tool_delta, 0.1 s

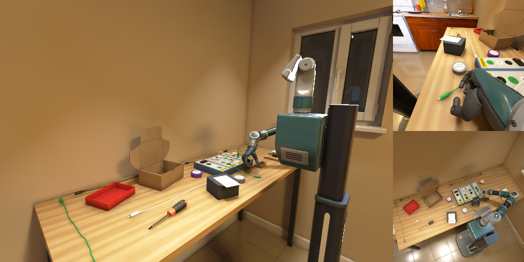R 357 403 1122, 24 84 -49, -89 0 -45, 13, tips 18 27 107, 17 67 108, 6 43 74, -10 40 66, -21 39 59. Base. Camera 453, 0 16 99, 100 -2 0

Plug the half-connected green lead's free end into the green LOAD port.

R508509504510500484499t500500500i500500500m500500500r500500500l500500499
